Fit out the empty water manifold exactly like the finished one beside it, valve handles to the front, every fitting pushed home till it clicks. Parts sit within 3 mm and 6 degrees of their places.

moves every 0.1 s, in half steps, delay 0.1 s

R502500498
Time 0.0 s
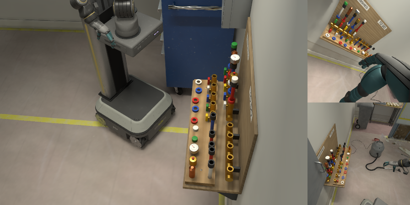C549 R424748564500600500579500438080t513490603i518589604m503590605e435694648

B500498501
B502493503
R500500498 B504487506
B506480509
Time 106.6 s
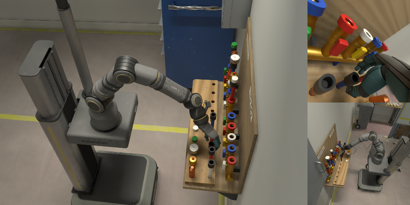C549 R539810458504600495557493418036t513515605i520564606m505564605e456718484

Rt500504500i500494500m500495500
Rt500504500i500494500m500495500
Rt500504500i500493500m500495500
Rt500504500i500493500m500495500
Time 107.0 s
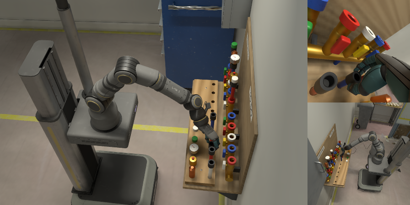C549 R539811458504600495557493418025t513519605i520557606m505558605e457719483

R500500500t500504500i500493500m500495500
Rt500499500i500498499m500495500
Rm500495500
R500498500t500503500i500496499m500499500
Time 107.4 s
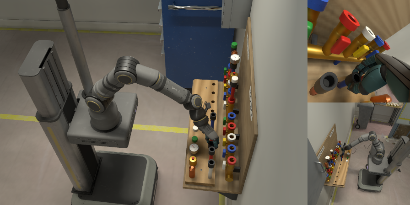C549 R539811458504600495557493418022t513518605i520554606m505553605e457719483

R500482500t501510498i500494499m500499499
R500460498t501515497i499493499m500498498
R502434498t501513497m500497498
R502412496i499493498m500495498
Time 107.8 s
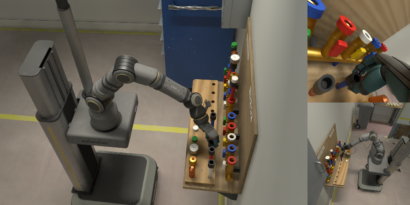C549 R539805458504600495557493418019t512521605i520553606m506554605e454717484

R507392493i499492498
R512378487
R519374478
R528376469e489498489
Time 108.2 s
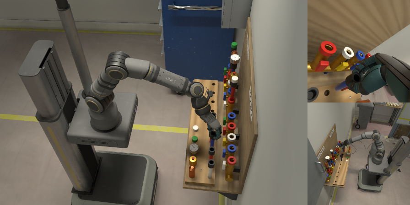C549 R540785456504600495557493418019t512521605i521552606m506553605e448713485

R542386455e511512477
R554400442e534526468
R563424433
R563452433t502514496i498492497
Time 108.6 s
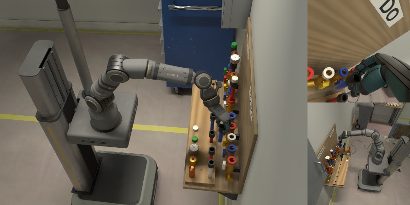C549 R549767447503600495557494418019t512521605i521552606m506553605e452717480

R547486447t503515496i498491497m499494498
R531510466498500498500
R514516484t503515496
hold
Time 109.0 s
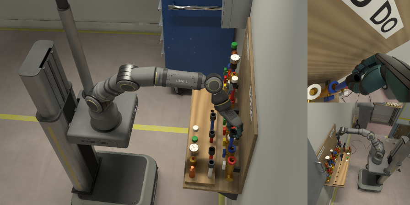C549 R555766440504600495557494418019t513521605i521552606m505553605e459723477

hold
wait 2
R500500498502500498500
R502500498504500497500
R502500498504500497500
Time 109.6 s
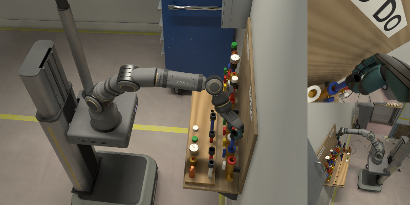C549 R556767440505600495557493418019t513521605i521552606m505553605e459723477

R502502498504500497500
R500510498504500499500
R498518498
R498528498
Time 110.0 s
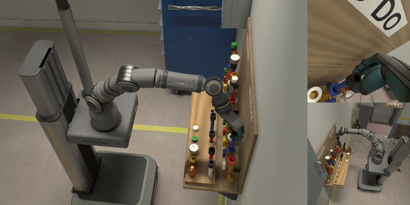C549 R556768440506600498557495418019t513521605i521552606m505553605e459723476

R500534498
R500536498
R500532500
R500520500
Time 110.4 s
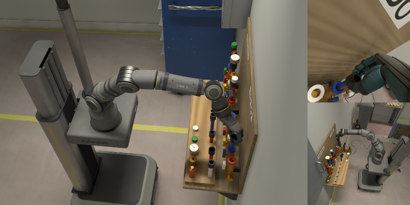C549 R556774440506600498557495418019t513521605i521552606m505553605e459723476

R500510500
hold
hold
Rt501508499i499495499m500497499
R500500500t500499500i500499500m500499500
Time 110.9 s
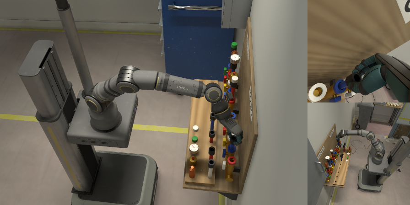C549 R556775440506600498557495418019t513521605i521552606m505553605e459723476

R500498500i500501500m500501500
R500496498t500499500i500502500m500502500
R500486498t500499500i500503500m500503500
R500478500498502500500t500498500i500503500m500503500
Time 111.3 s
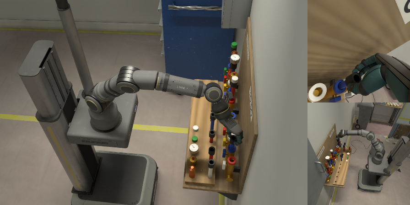C549 R556774440506600498557495418023t513519605i521554606m505555605e459723476

R495470507496500501500t500493500i500511499m500509500
R490470515494500503500i499511499m500509500
R483478524t500496500m500508500
R480490530496500501500
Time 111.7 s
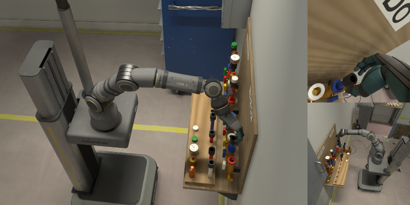C549 R555770442505600495557493418039t513513605i520565605m505564605e458721478

R481502526498500502500i500501500
R488512517
R493520507
R498528504
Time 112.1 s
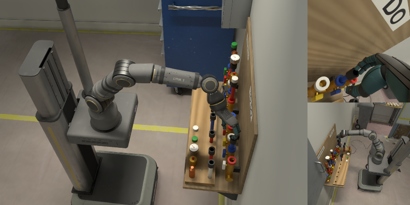C549 R552771445504600494557493418040t513513605i520566605m505566605e455719480

R498532502
R500540502
R500540500i500499500
hold
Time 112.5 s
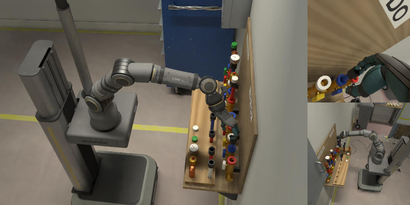C549 R552772446507599492557489418042t513513605i520567605m505567604e455718480

hold
Ri500497501m500498502
R500536500
R500534500
R500526500
R502516500i499497501m500499503
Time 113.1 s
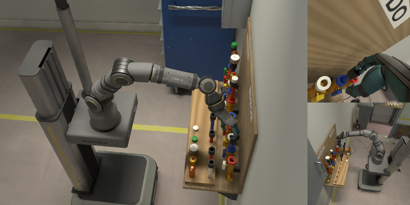C549 R552772446508599491557488419041t513513605i520567605m505567604e455718481

R502506498
R502496498
R499484496
R493474491i500501500
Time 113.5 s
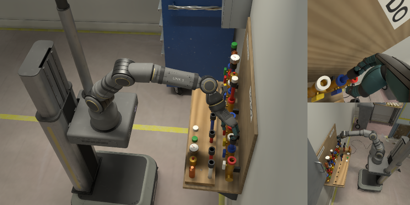C549 R552771446505600493557491418040t513513605i519564606m505566607e455719480

R477478477i501502499m500500499
R461494461502496500500m500500498e466482486
R445522443500492500500
R436544435500488500500
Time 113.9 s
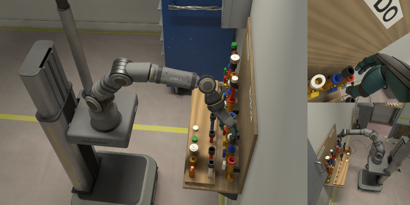C549 R547769441505600494558493419040t513513605i520566605m505565606e450716478

R437566438500488500500
R444582445
R459592459502494500500
R471592472
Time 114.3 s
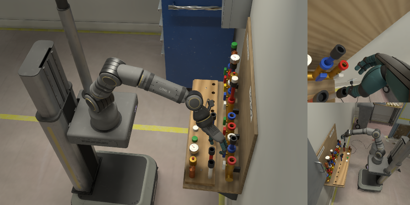C549 R537781431505600494563492423040t513513605i520566605m505566605e445714476

R486578486
R493560493
R498534498
hold
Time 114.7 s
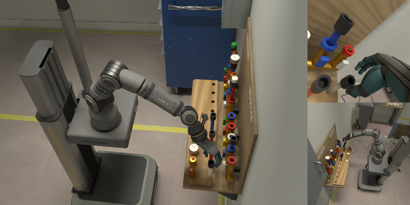C549 R534794428505600495564493424040t513513605i520566605m505566605e447716475

R500504500
hold
hold
R500510500t500503500i500497500m500497500
